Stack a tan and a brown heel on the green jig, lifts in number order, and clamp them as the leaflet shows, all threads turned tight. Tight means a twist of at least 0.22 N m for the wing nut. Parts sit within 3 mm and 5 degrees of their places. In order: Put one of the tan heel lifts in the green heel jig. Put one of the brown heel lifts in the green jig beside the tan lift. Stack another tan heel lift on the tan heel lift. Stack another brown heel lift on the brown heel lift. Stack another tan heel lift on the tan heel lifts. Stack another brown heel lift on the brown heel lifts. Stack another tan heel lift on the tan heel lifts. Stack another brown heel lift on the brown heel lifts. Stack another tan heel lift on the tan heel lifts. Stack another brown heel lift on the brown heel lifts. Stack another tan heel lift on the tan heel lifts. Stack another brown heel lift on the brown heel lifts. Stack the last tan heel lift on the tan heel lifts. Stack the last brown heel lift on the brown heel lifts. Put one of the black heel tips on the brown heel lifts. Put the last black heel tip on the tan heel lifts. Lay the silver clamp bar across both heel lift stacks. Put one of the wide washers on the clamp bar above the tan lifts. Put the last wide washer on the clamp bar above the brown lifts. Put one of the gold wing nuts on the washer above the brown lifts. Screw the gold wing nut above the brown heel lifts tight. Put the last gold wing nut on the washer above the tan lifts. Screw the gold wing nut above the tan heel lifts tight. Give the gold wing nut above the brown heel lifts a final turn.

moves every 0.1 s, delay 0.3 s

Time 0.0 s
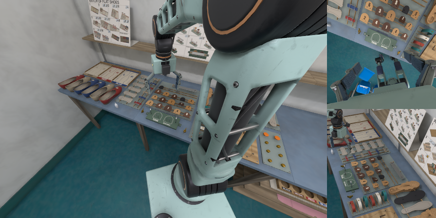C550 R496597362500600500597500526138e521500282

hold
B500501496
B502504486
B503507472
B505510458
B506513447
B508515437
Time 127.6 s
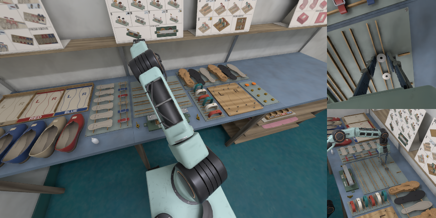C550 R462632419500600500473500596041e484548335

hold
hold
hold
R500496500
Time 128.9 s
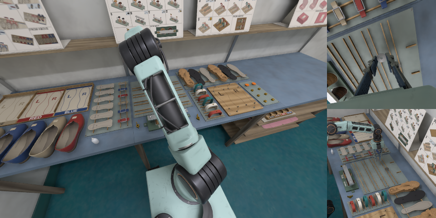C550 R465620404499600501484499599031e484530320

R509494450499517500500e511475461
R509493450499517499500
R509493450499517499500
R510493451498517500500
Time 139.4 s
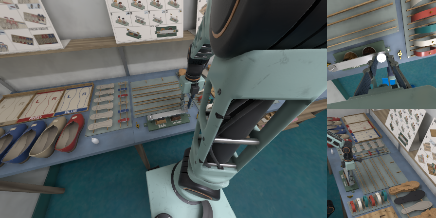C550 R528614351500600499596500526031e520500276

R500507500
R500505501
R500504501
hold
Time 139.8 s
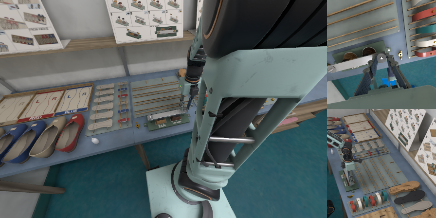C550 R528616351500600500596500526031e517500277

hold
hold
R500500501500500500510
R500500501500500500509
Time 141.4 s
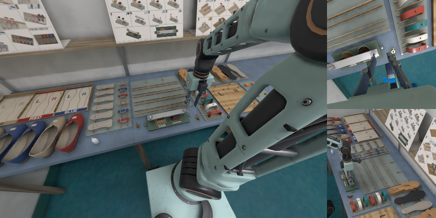C550 R537611350500600500598500521040e537500271

R517520498500502499500
R510513499
R505507499
hold
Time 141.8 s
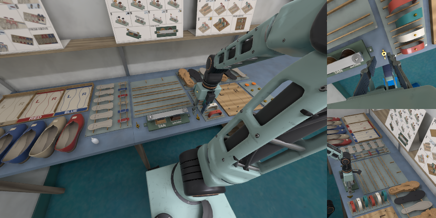C550 R548623348500600499599501516040e547502275

hold
R500502500500500500489
R500513500500502500500
R500522501500504500500
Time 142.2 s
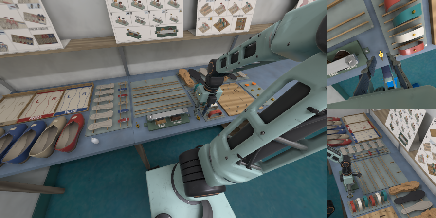C550 R550625348500600500599500515040e551504277

R499519501
R500511501
R500504500
hold
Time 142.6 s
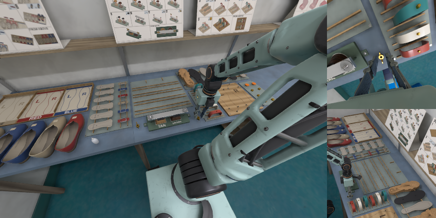C550 R550632348500600499599501512029e555505280

hold
R500500500
hold
hold
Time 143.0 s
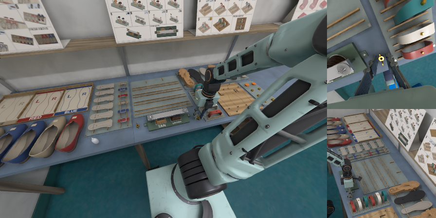C550 R550633348500600500599500511029e557506282

hold
hold
hold
R500501500500500500479
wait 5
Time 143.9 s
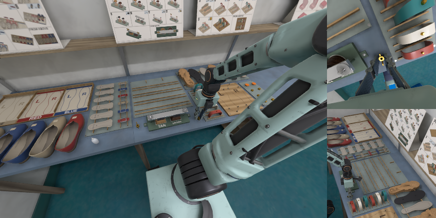C550 R550634348500600500599500511018e557506282

R500493500
R500482500
R494470500500497500500
R484460502500491500500e464487482
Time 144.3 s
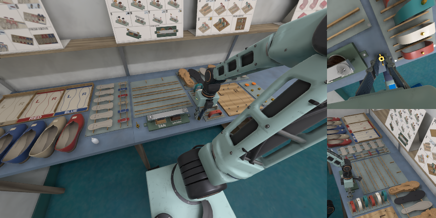C550 R550634348500600500599500512017e557506282

R472459504500488500500
R461465506499487500500
R459475506499488501500
R464485505500492501500
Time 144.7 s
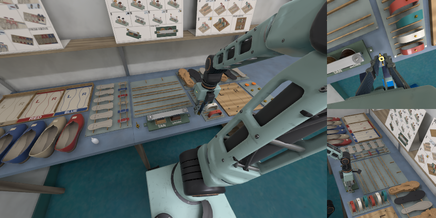C550 R545619348500600501598500520017e547502275

R476496503500496501500
R489504501e498500504
R497505501
hold
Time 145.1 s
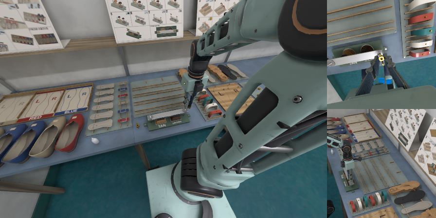C550 R529610350501600500594499534017e535500272

R500501500
hold
R500500500
R500500500
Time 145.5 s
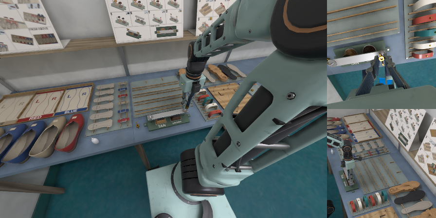C550 R528612350500600500594500534017e534500274

R500501500
R500503500
R500504500
R500505500
R500505500
R500505500
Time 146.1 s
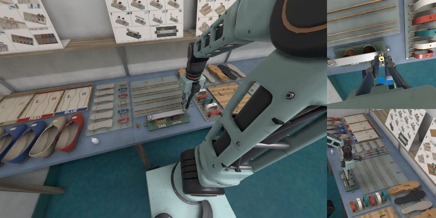C550 R528612350500600500594500534017e534500274

R500505499
R500504499
hold
hold
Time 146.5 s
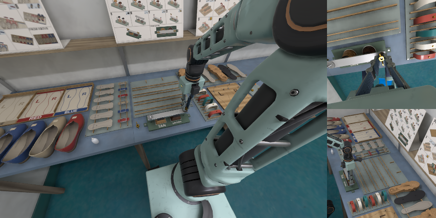C550 R528615350500600500594500534017e536500275

hold
R501499499500522500500
R501499499500546500500
R500499499500555499500
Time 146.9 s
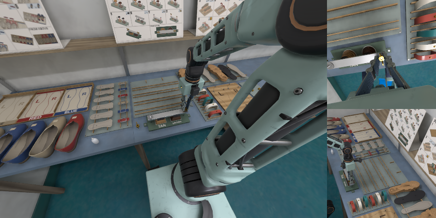C550 R528616350500600500594500534017e537500276

R500499499500554500500
R500499499500554500500e494500501
R500499499499556500500
R500499499499555500500
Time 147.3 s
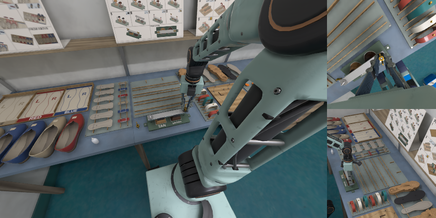C550 R528616350500600500598500480017e531500275

R500499499500554500500
R500499500500555500500e494500500
R500499500500551500500
R500499500500533500500
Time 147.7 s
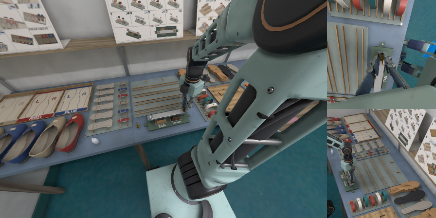C550 R528616350500600500552500415017e531500276

R500499500500511500500
hold
hold
R500499500500500500510
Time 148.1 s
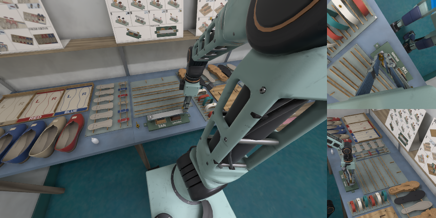C550 R528616350500600500486500401017e529499276

R500499500500500500509
hold
hold
R500495500
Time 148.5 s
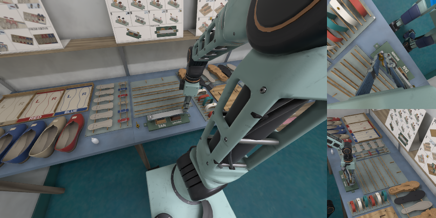C550 R528616350500600500485500401020e529500276

R500486500
R500484500
hold
hold
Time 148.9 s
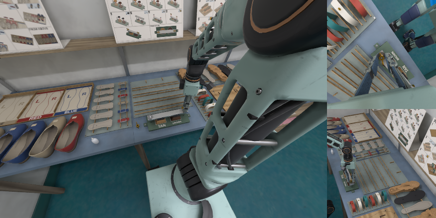C550 R528615350500600500485500401026e528499275

R500500500
hold
R500501506500497500474
R499502517500492500500
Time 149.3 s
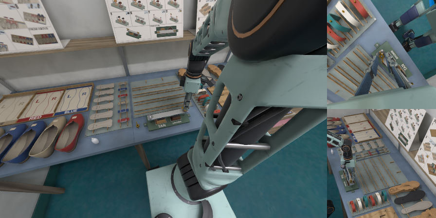C550 R528611350500600500485500401026e523499273

R499506519500490500500
R499511510500489500500
R505510500500488500500
R517505493500488500500e497498494
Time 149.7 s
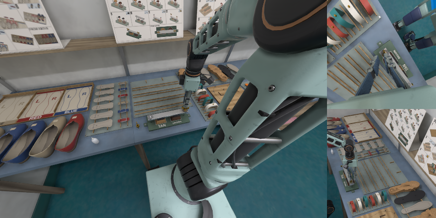C550 R527611355500600500493500400013e531500276

R519500485501489500500
R510499476501488500500
R496501473500488500500
R483501477499488500500
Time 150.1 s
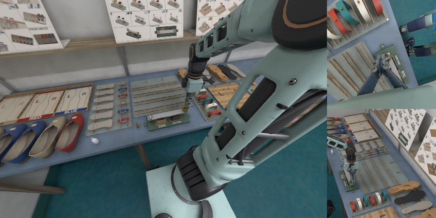C550 R532614354500600500510500401000e539501279

R474500489499488499500
R470500501499488500500e501500499
R479500514499489500500e542497509
R491500521499490501500e571499519
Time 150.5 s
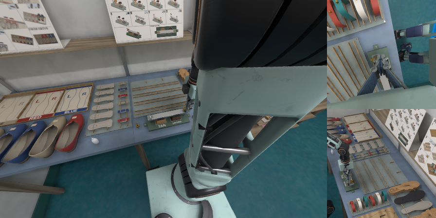C550 R531615346500600501525501403000e514500272

R499500524500491501500e571505524
R510501523501490501500e553508522
R521501518501489500500e535508514
R527501506501489500500e517504501
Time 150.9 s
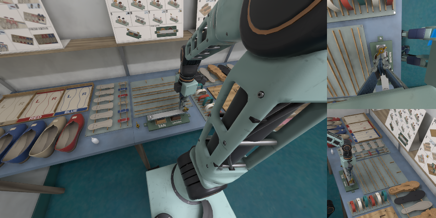C550 R522614351500600499543499410000e527499275

R527501492500489500500
R517500484500490500500
R509499483500492499500
R500500483500494499500e469493486
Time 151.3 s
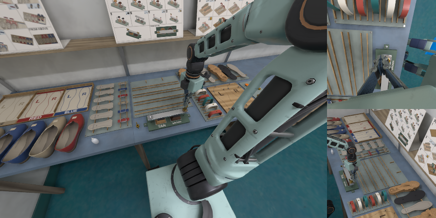C550 R530615356499600500557500418000e544502281

R498501484500495500500e486497487
R490501485500493500500e507500486
R480500483499490500500
R472499494499488500500
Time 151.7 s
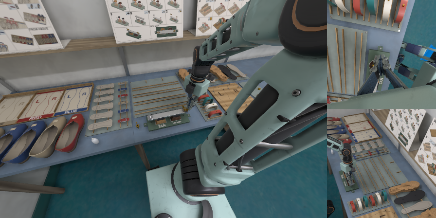C550 R533615349500600500566500425000e537500274

R472500508499488501500
R480500516499489501500
R491499519501491500500e426501515
R499498521502493500500e442506516
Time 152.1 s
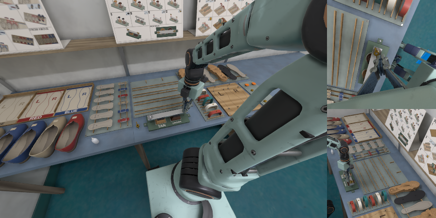C550 R525615346501600500577499436000e538500271

R509500519500492501500
R518500518500490501500
R526500509501489500500
R528500495501488500500
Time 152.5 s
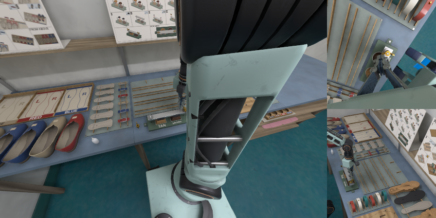C550 R522615353500600500585499447000e512500277

R522500483501488500500
R511500475500489500500
R497501474499490499500
R485502477499489499500e556500475
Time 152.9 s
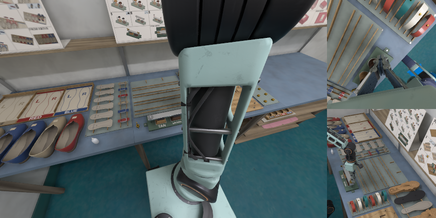C550 R531615355500600500592500460000e510501282

R476500488500489500500e529502487
R472499501499488500500
R474501513498488501500
R484500524499488500500
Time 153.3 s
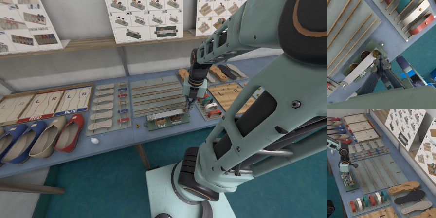C550 R529615345500600501598500478000e533499271

R500500528500488500500
R515500525501488501500
R526500513501488501500
R528500497501488500500
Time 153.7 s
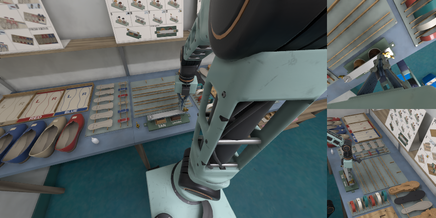C550 R522615352501600499600499495000e520499276

R524500485501488500500
R512500475500489500500
R499501472499489499500
R485501479499488499500
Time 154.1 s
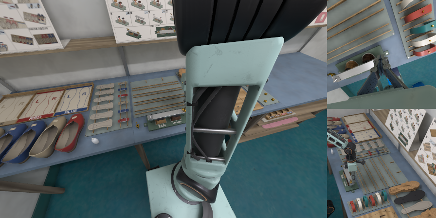C550 R532615355500600500599500514000e512501282

R479499489500488500500
R484492493499488500500
R490489493498489501500
R497492499
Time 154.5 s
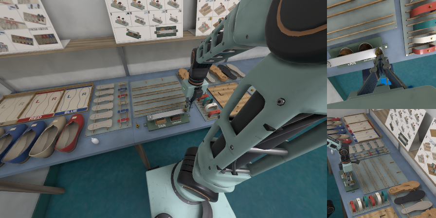C550 R530615346500600501595499531000e531499271

hold
hold
hold
R495493499500500500528
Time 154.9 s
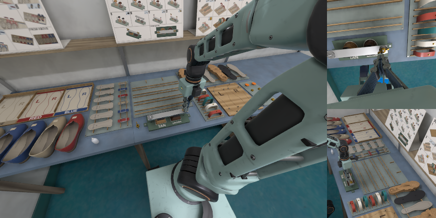C550 R527612345500600500591500542000e537500268

R486487497
R471490495e509501496
R457496493
R451501491
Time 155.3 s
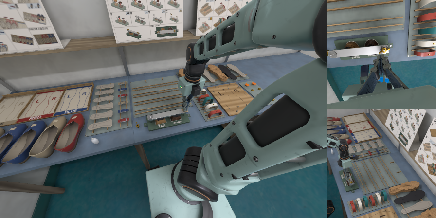C550 R526611344500600500591500542000e538500268

R450502491
R450502491
R450502491
R450503492
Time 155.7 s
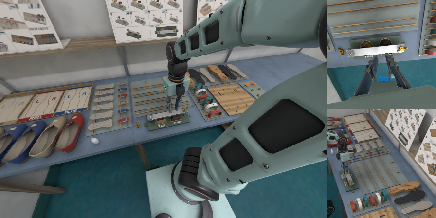C550 R507608341501600500591499542028e538500268

R449503492
R449502491
R451503491
R453510492
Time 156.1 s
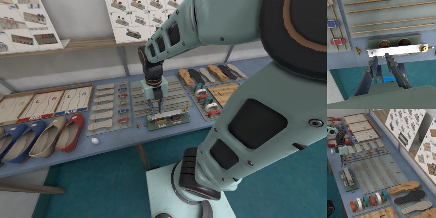C550 R485610337501600500591499542028e528499271

R458519493
R472533496e463506505
R488543498e464508505
R498540500
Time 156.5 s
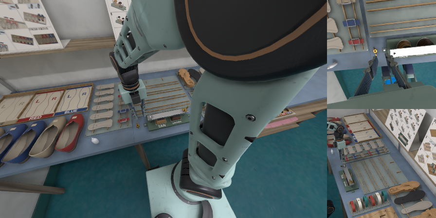C550 R467612333501600500591499542028e515500273

R501531501
R501519501
R501511501
R501505500
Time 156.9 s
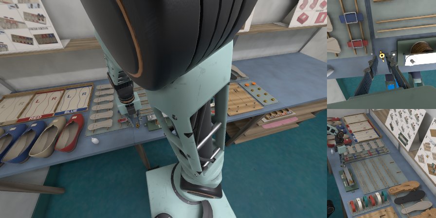C550 R459629331501600499591499542028e499503276

hold
hold
hold
R500500500500500500480
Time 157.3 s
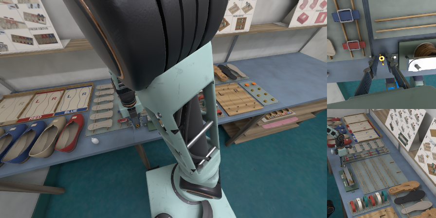C550 R460634331500600500591500542028e495505277

hold
hold
hold
hold
hold
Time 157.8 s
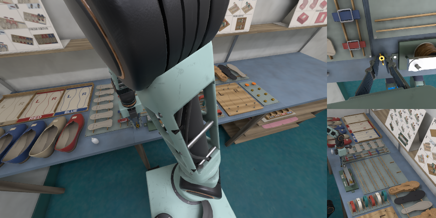C550 R460634331500600500591500542018e495505277

R500498500
R500488500500499500500
R502476501500498500500
R512465503500492500500
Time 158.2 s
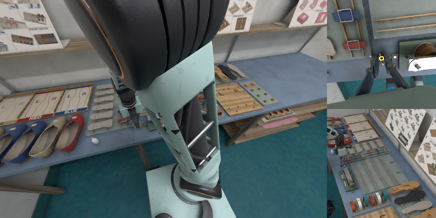C550 R460634331500600500591500542017e495505277

R523458506500486500500
R532459508500483500500
R537465509500483499500
R533481508500487499500
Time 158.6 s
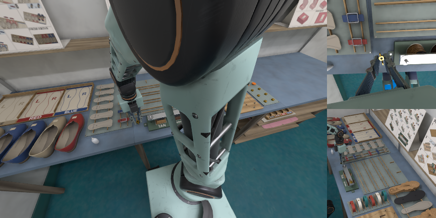C550 R463622332500600500587500550017e504502275

R525496506499492499500
R512505503
R504507501500499499500
R501505500
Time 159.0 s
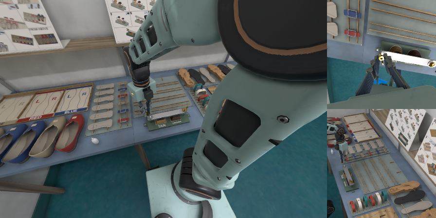C550 R477610336499600500574501567017e521499272

hold
R500500500
hold
hold
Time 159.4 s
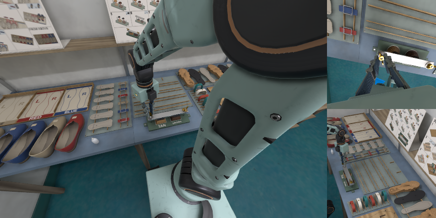C550 R479612337500600500573500569017e521499272

R500501500
R500503500
R500504500
R500504500
R500504500
R500505500
R500505500
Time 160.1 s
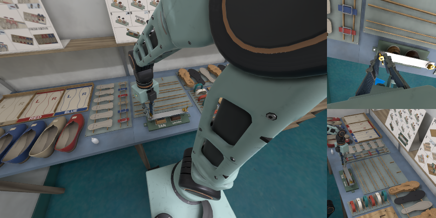C550 R479613337500600500573500569017e520499273

R500504500
R500503500
hold
hold
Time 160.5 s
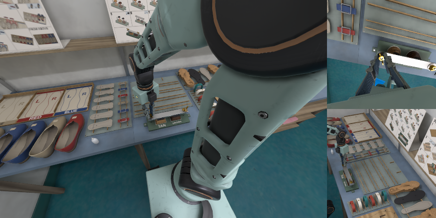C550 R479615337500600500573500569017e519499273

R500501500500523500500
R500501500500546500500
R500501500500554500500
R500501500500554500500
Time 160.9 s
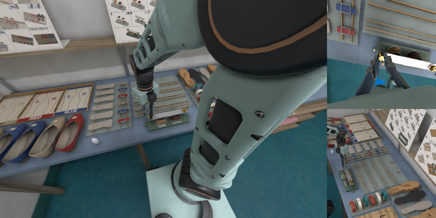C550 R479615337500600500576500565017e518499273

R500501500500555500500
R500501500500555500500
R500501500500556500500
R500501500500555500500
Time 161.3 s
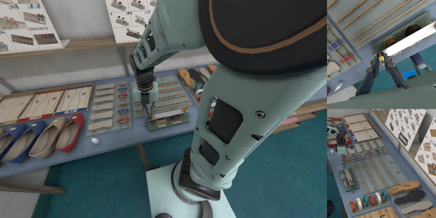C550 R479615337500600500600500500017e519499273

R500501500500555500500
R500501500500551500500
R500501500500532500500
R500501500500511500500
